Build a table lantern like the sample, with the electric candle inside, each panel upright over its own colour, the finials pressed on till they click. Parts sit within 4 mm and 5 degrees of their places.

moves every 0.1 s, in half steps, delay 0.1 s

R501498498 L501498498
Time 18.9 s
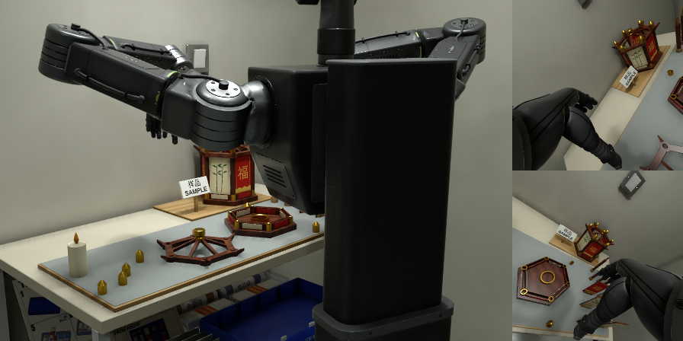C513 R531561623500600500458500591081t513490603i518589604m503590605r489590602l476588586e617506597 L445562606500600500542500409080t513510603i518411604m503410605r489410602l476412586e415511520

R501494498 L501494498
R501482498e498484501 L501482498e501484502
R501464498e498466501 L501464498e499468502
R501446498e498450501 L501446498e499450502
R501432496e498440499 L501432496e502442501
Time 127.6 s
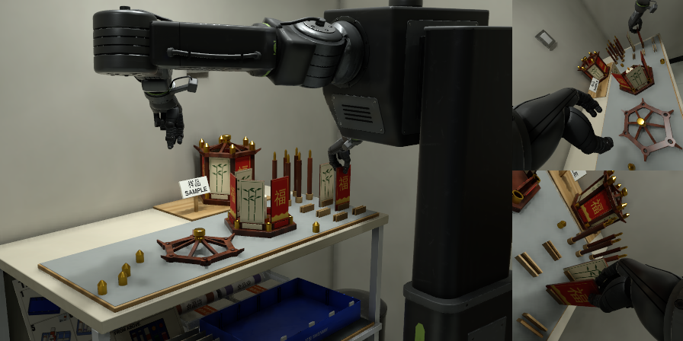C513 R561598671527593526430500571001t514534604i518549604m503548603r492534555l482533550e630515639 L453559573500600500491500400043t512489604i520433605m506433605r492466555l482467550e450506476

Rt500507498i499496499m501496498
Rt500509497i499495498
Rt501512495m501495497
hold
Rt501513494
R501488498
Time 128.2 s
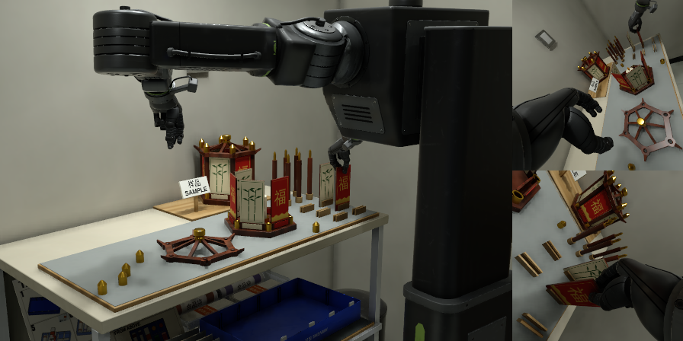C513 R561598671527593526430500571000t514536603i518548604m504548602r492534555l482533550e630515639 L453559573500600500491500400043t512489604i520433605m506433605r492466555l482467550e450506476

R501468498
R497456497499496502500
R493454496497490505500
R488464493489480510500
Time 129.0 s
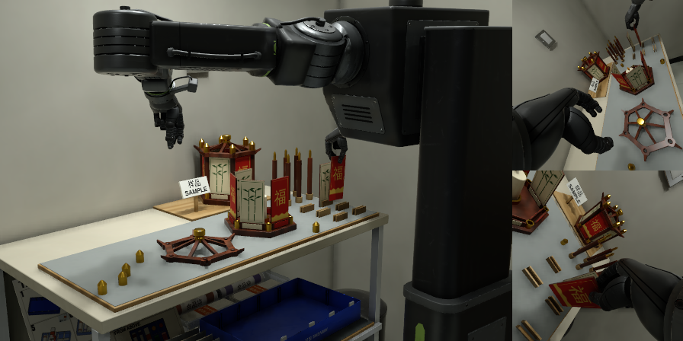C513 R556590669514597520417500556000t514536603i518549604m504548602r492534555l482533550e636511637 L453559573500600500491500400043t512489604i520433605m506433605r492466555l482467550e450506476

R472494488479462515500e500494500
R470492488480462513500e493496504
R470494488480462511500e488498507
R468494487480462511500e479502509
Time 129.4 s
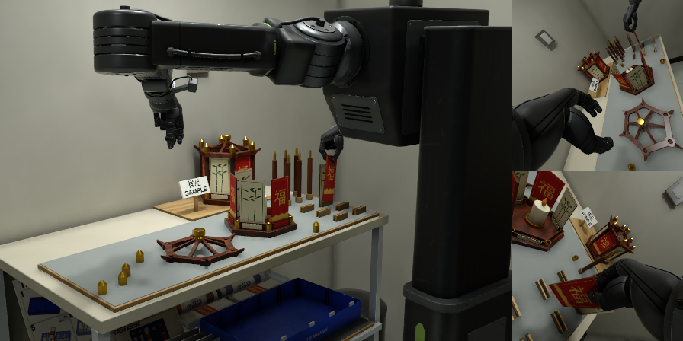C513 R550589667502600509406499535000t514536603i518549604m504547602r492534555l482533550e635510637 L453559573500600500491500400043t512489604i520433605m506433605r492466555l482467550e450506476

R470494490481462509500e477504510
R468492489483462508500
R468492487486460505500
R466492487488460505500
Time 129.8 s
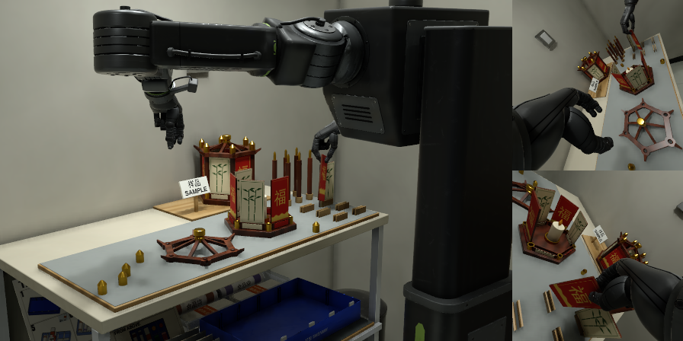C513 R546588665498600501401498517000t514536603i518549604m504547602r492534555l482533550e632511639 L453559573500600500491500400043t512489604i520433605m506433605r492466555l482467550e450506476

R467494485489460503500
R467494485491460504500
R467494483493460502500
R469494484496462501500
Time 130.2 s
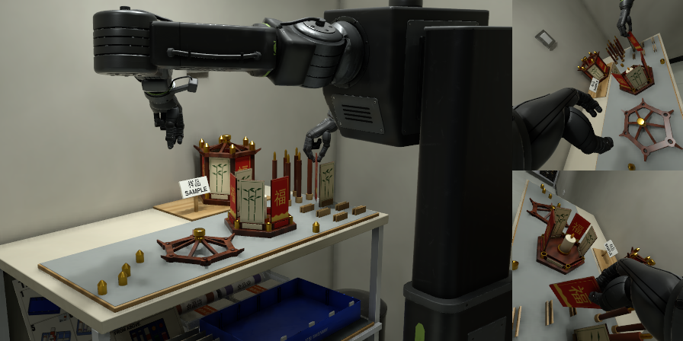C513 R540587663497600495400497495000t514536603i518549604m504547602r492534555l482533550e626516640 L453559573500600500491500400043t512489604i520433605m506433605r492466555l482467550e450506475

R469494484499462502500
R469494484502462501500e457510507
R469494484504462501500e452508508
R469494485508462502500e455506507
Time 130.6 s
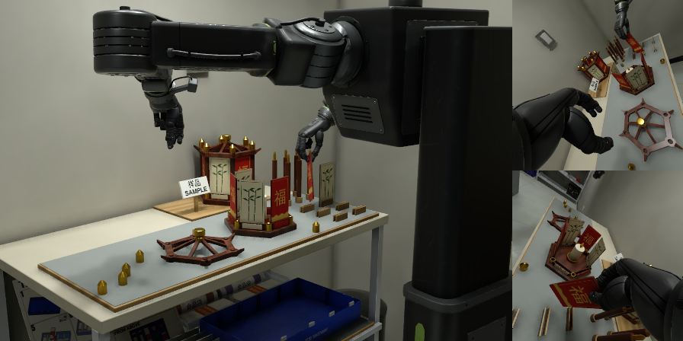C513 R534587661498600495404497471000t514536603i518549604m504547602r492534555l482533550e620518641 L453559573500600500491500400043t512489604i520433605m506433605r492466555l482467550e450506475

R471494486509462505500e455508507
R471494486511462505500
R471494484511462505500
R473496485513462506500
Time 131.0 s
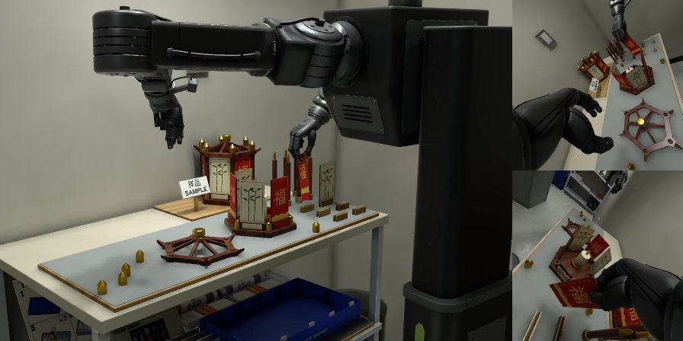C513 R529586659497600499412497453000t514536603i518549604m504547602r492534555l482533550e614519642 L453559573500600500491500400043t512489604i520433605m506433605r492466555l482467550e450506475

R475496485514462508500
R477496486516462510500
R479496486515462512500
R479496486515462512500
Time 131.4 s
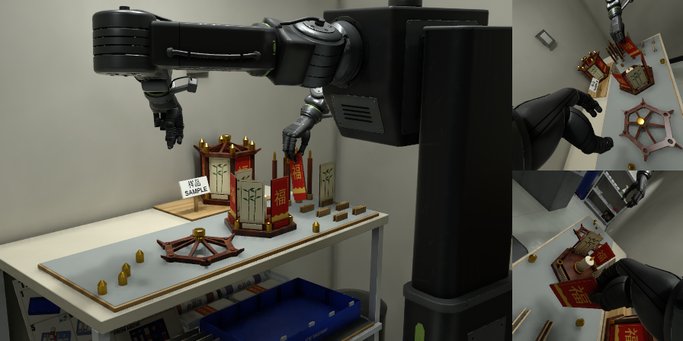C513 R524585657490599507426497433000t514536603i518549604m504547602r492534555l482533550e609521642 L453559573500600500491500400043t512489604i520433605m506433605r492466555l482467550e450506475

R480496489517462515500
R480496489518464517500
R482496489518464519500
R483498487515462521500e488512497
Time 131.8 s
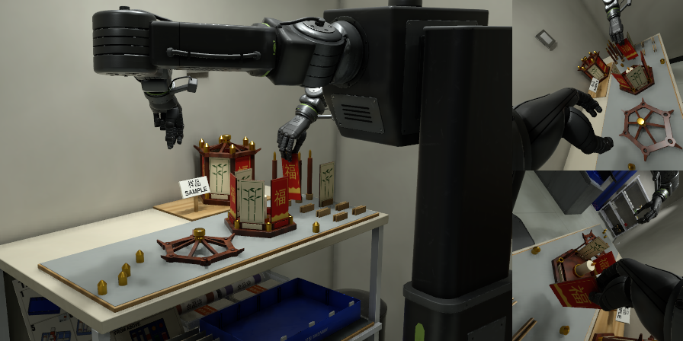C513 R521585655480597513440498420000t514536603i518549604m504547602r492534555l482533550e607522642 L452559573500600500491500400043t512489604i520433605m506433605r492466555l482467550e450506475

R484498490515462523500e486510498
R486498490515462523500
R488498491514462524500
R484498490512464524500
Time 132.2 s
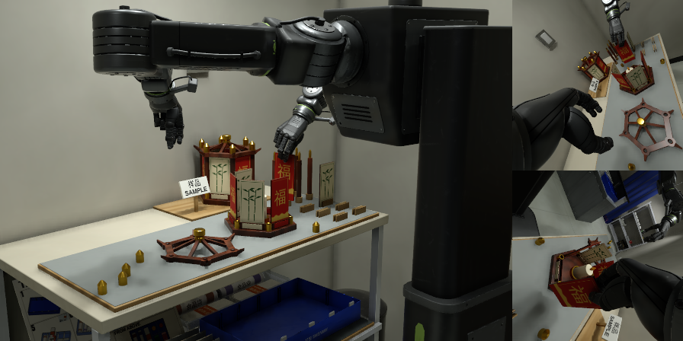C513 R518585654465593515458499409000t514536603i518549604m504547602r492534555l482533550e606524642 L452559573500600500491500400043t512489604i520433605m506433605r492466555l482467550e450506475

R476498487511470522500
R467498485508478517500
R460502481
R463502484
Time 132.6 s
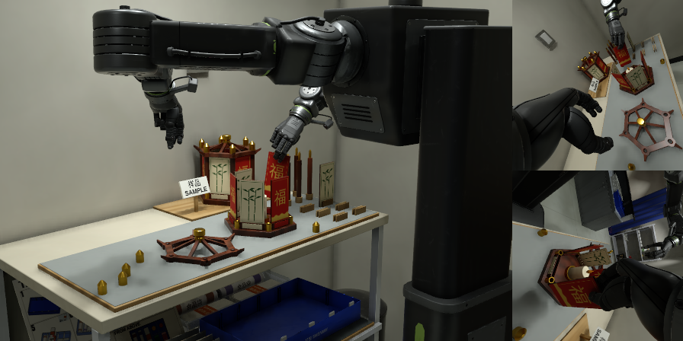C513 R511585652454588513472500404000t514536603i518549604m504547602r492534555l482533550e602527641 L453559573500600500491500400043t512489604i520433605m506433605r492466555l482467550e450506475

R476500487
hold
hold
hold
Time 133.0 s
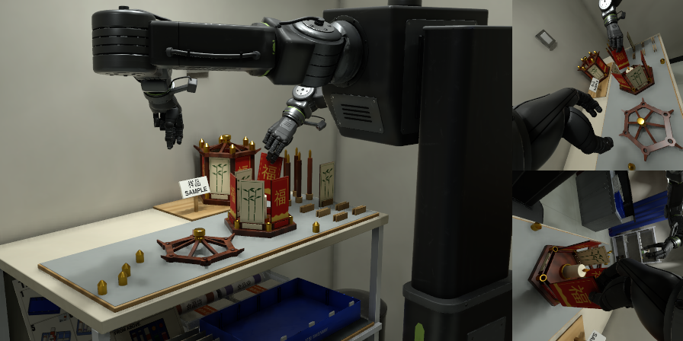C513 R509585651454588514473500404000t514536603i518549604m504547602r492534555l482533550e600528641 L452559573500600500491500400043t512489604i520433605m506433605r492466555l482467550e450506475

hold
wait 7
R504498501
hold
hold
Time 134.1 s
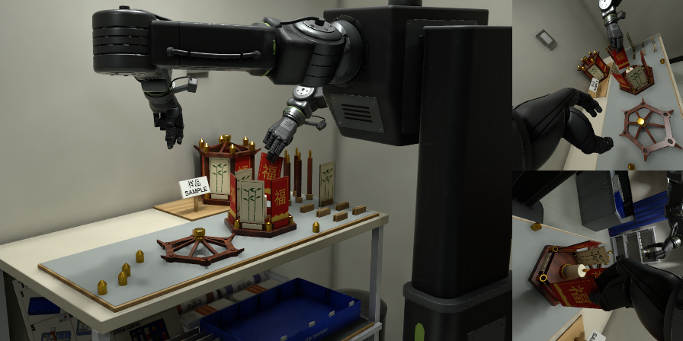C513 R509585651454588514472500404000t514536603i518549604m504547602r492534555l482533550e600528641 L452559573500600500491500400043t512489604i520433605m506433605r492466555l482467550e450506475

hold
R500504494501490498500
R499508487503480497500
R498510485503476497500
R498510485503476497500
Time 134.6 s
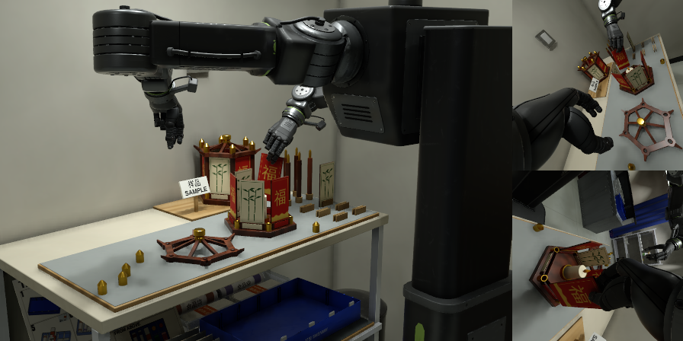C513 R509586650454588511480502402000t514536603i518549604m504547602r492534555l482533550e597528640 L453559573500600500491500400043t512489604i520433605m506433605r492466555l482467550e450506475

R499508489503482497500
R498506491503486497500
R500508494
R501510496
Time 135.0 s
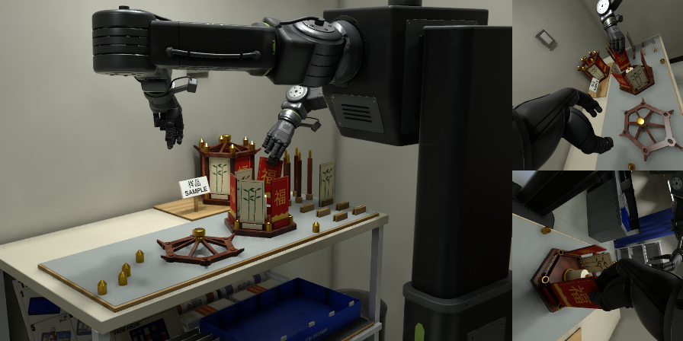C513 R508587648455589508489503401000t514536603i518549604m504547602r492534555l482533550e594529640 L452559573500600500491500400043t512489604i520433605m506433605r492466555l482467550e450506475

R502510499
R504508499
R507506498e500498500
R509504496
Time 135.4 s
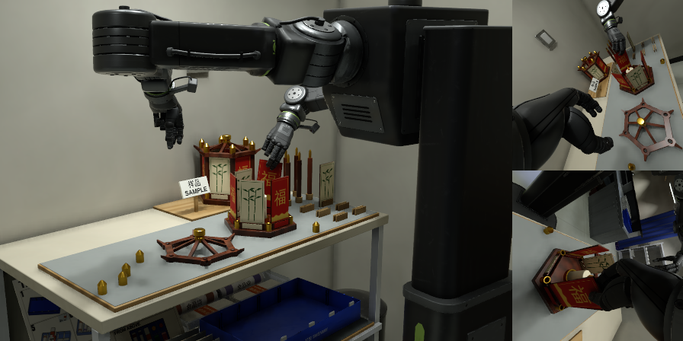C513 R508589648455589508489503401000t514536603i518549604m504547602r492534555l482533550e593529639 L452559573500600500491500400043t512489604i520433605m506433605r492466555l482467550e450506475

R507500498499500498500
R502500499497500495500
R495502503496500491500
R489504503497500487500
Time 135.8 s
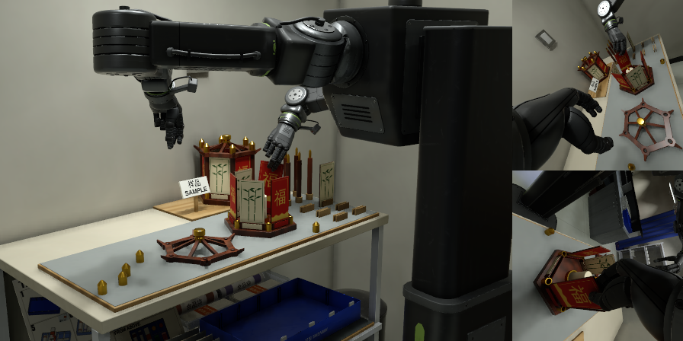C513 R509590648456590507490503401000t514536603i518549604m504547602r492534555l482533550e592529639 L453559573500600500491500400043t512489604i520433605m506433605r492466555l482467550e450506475

R484506504498500485500
R485508502498500485500
R487512501497500489500
R492514500
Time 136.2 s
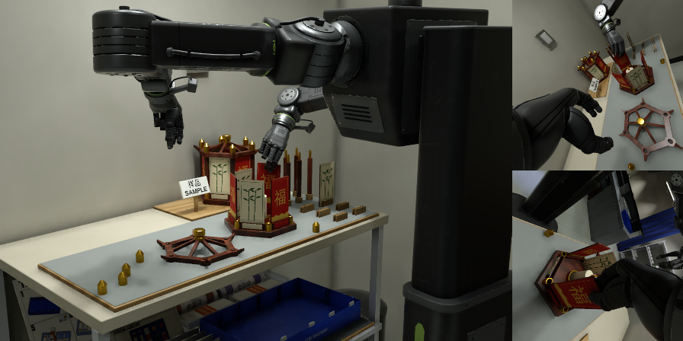C513 R506591649464593505490501401000t514536603i518549604m504547602r492534555l482533550e585529637 L452559573500600500491500400043t512489604i520433605m506433605r492466555l482467550e450506475

R498514501
R502512501
hold
hold
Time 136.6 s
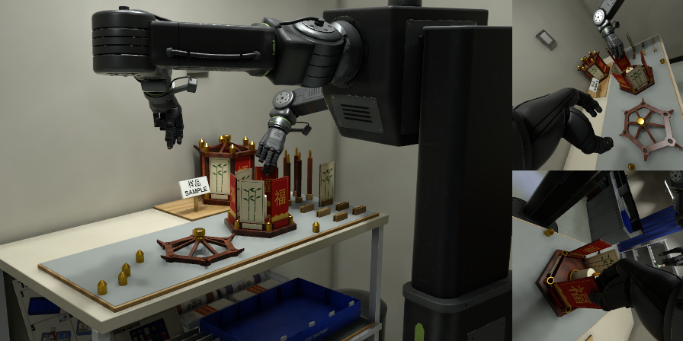C513 R506594649465594504490501401000t514536603i518549604m504547602r492534555l482533550e582530636 L452559573500600500491500400043t512489604i520433605m506433605r492466555l482467550e450506475

R502500499
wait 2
Rt498495501i500502500m500503500
Rt499496500i499502500m501503500
Rt500497500i499502500
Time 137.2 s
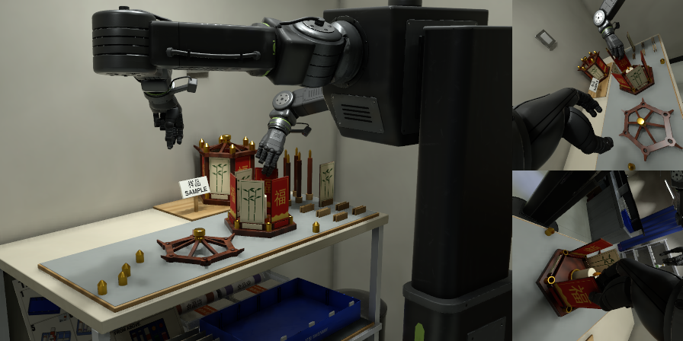C513 R505594649465594504490501401002t514535603i518550604m504549602r492534555l482533550e582530636 L452559573500600500491501400043t512489604i520433605m506433605r492466555l482467550e450506475

Rt500497500i499502500m501503500
Rt499494500i500502500m499503500
Rt498493501i501504501m499505502
Rt498493501i501505501m499504502
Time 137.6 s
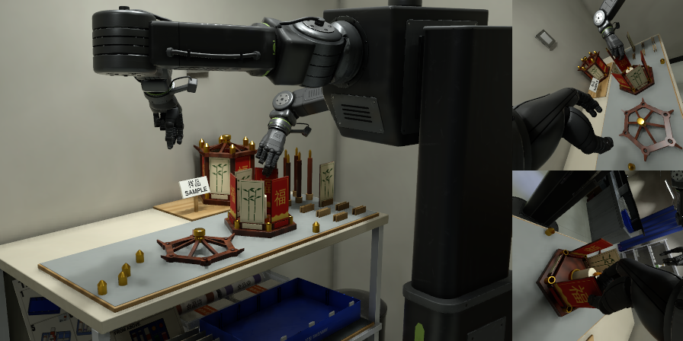C513 R505594649465594504490501401011t513529603i517553604m505552602r492534555l482533550e582530636 L452559573500600500491500400043t512489604i520433605m506433605r492466555l482467550e450506475

Ri501503501
Rm499502501
hold
hold
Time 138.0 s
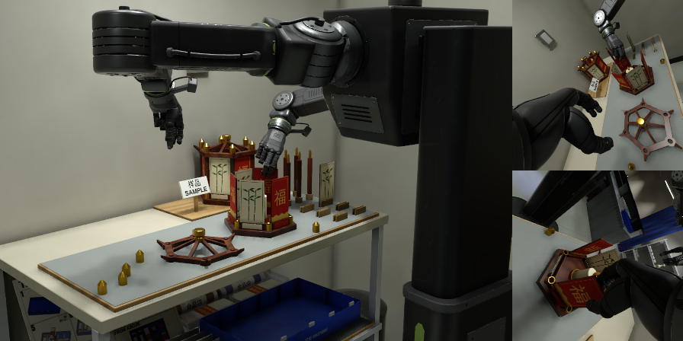C513 R506594649465594504490501401020t511524604i518557605m504556604r492534555l482533550e582530636 L452559573500600500491500400043t512489604i520433605m506433605r492466555l482467550e450506475

Rm500500501
hold
R502488499t501498500i502500500m502500500
R502468499m502500500
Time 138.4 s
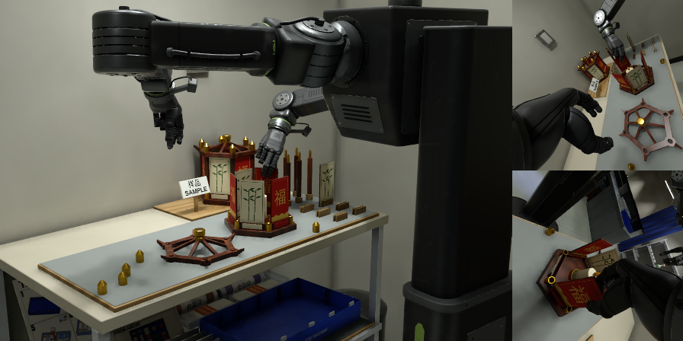C513 R505594649465594504490501401021t511523604i518556605m504557605r492534555l482533550e582530636 L452559573500600500491500400043t512489604i520433605m506433605r492466555l482467550e450506475

R506454500501504498500
R511450505499512496500
R518458509498522491500e525470515
R525468515495534488500
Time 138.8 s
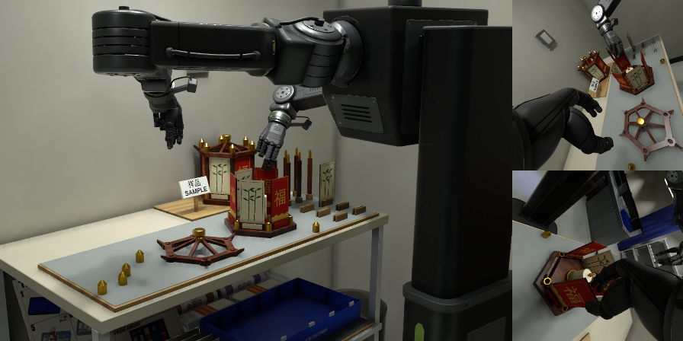C513 R506587649467594506486501401022t512522604i520556605m505557605r492534555l482533550e586526638 L452559573500600500491501400043t512489604i520433605m506433605r492466555l482467550e450506475

R530478518494542484500
R534484519492546483500
R534486521492548483500
R536486522492548483500
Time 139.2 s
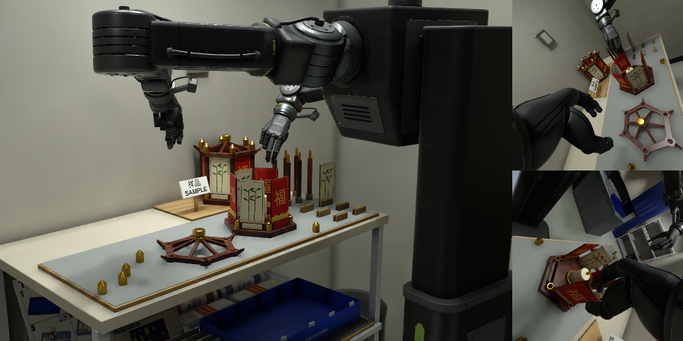C513 R511584652477597509464500407022t512522604i520556605m505557605r492534555l482533550e592523641 L452559573500600500491501400043t512489604i520433605m506433605r492466555l482467550e450506475

R536486522492548483500
R537488522490548485500e533478509
R537490524489548487500
R537492524489548487500
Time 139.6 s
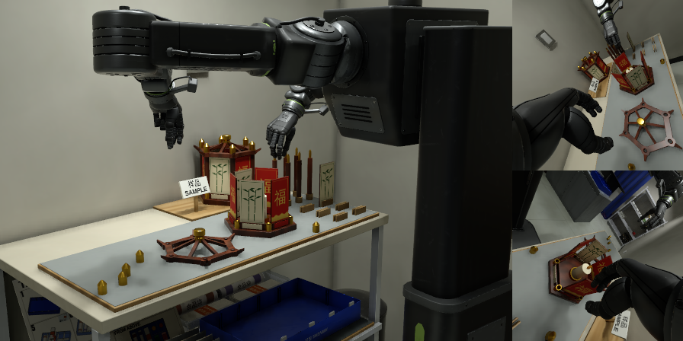C513 R517582656488599509440500420022t512522604i520556605m505557605r492534555l482533550e599520642 L452559573500600500491501400043t512489604i520433605m506433605r492466555l482467550e450506475

R535492524489548489500
R536494522488548491500
R536494522488548493500
R535496524489548495500
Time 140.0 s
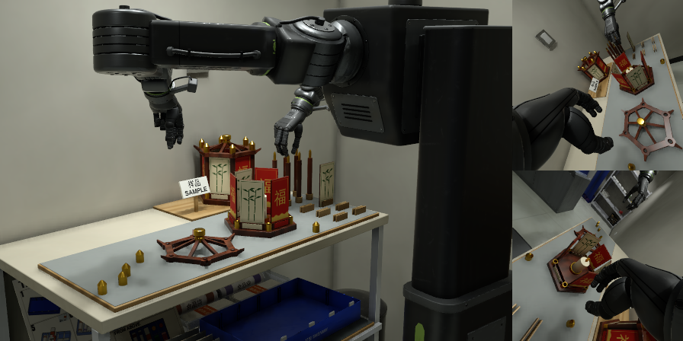C513 R522581660497600504421500439022t512522604i520556605m505557605r492534555l482533550e606518642 L452559573500600500491500400043t512489604i520433605m506433605r492466555l482467550e450505475

R535496524488548497500
R535498524490548497500e539488500
R537498522490548497500e542486499
R537498522490548497500e540484498
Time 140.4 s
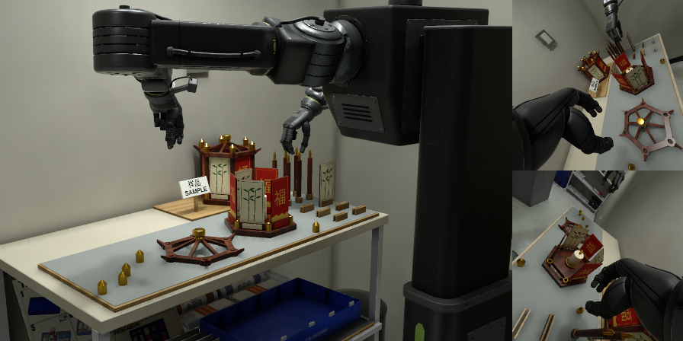C513 R528581664499600499407499462022t512522604i520556605m505557605r492534555l482533550e613516642 L453559573500600500491500400043t512489604i520433605m506433605r492466555l482467550e450506475

R537498522492548498500
R536498522492548498500
R536500522494548498500
R534500519496548499500
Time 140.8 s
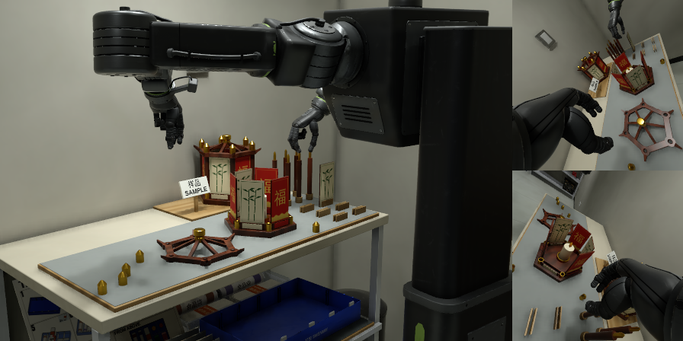C513 R534581668500600494401499489022t512522604i520556605m505557605r492534555l482533550e619514642 L453559573500600500491500400043t512489604i520433605m506433605r492466555l482467550e450506475

R536500520498548499500
R537500522500548500500
R539502523500548500500e527470493 Le498498506
R539504523502548499500
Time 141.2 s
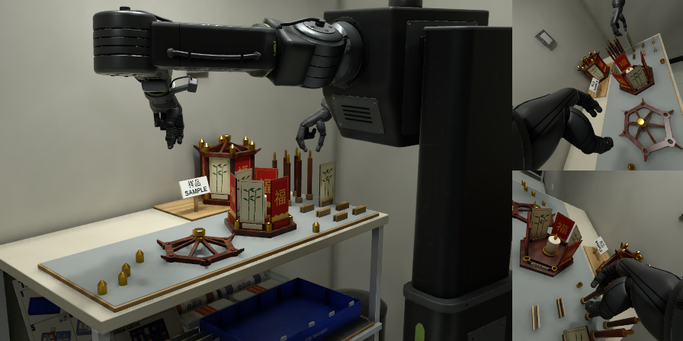C513 R539581671498600493401500516022t512522604i520556605m505557605r492534555l482533550e625510641 L453559573500600500491500400043t512489604i520433605m506433605r492466555l482467550e450506475

R539502523504548499500
R537504522504548499500e525482492
R538502520504548499500e522496494
R538504520505548497500e527510493
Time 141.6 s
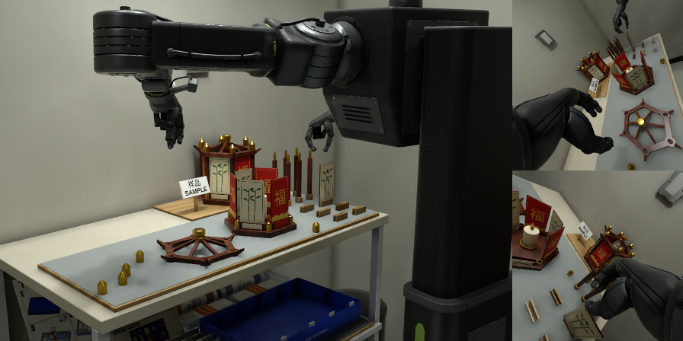C513 R545582675497600495409500542022t512522604i520556605m505557605r492534555l482533550e630506639 L453559573500600500491500400043t512489604i520433605m506433605r492466555l482467550e450506475

R536504520505546495500e522514494
R532504519505546495500e518512494
R526508517505538495500e504510499
R519514513505528497500
